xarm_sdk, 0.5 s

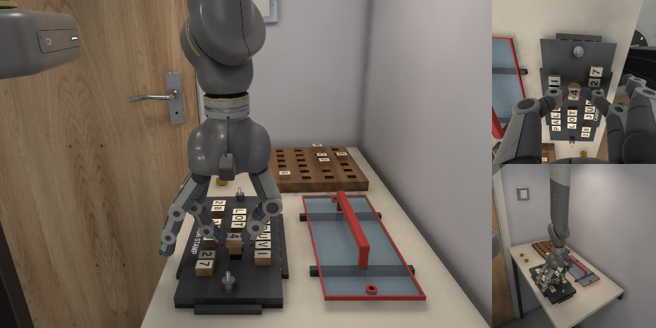R 394 -119 64, 0 0 -100, -98 20 0, 18, tips 0 -21 175, 30 94 177, 0 20 178, -30 98 175. Camera 347 -590 354, 13 92 -36, 99 -16 -4
arm.set_servo_cartesian([394.1, -118.7, 64.3, 180.0, 0.2, -101.5])
arm.set_gripper_position(100)
arm.move_thumb(0.0, -21.2, 175.5)
arm.move_index(30.3, 94.5, 176.6)
arm.move_middle(0.0, 20.0, 177.5)
arm.move_ring(-30.3, 98.2, 175.4)

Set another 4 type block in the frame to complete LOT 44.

arm.set_servo_cartesian([394.1, -119.6, 54.6, 180.0, 0.2, -101.5])
arm.set_gripper_position(19)
arm.move_thumb(0.0, -6.6, 169.7)
arm.move_index(30.3, 94.4, 176.7)
arm.move_middle(0.0, -2.8, 168.2)
arm.move_ring(-30.3, 98.1, 175.4)
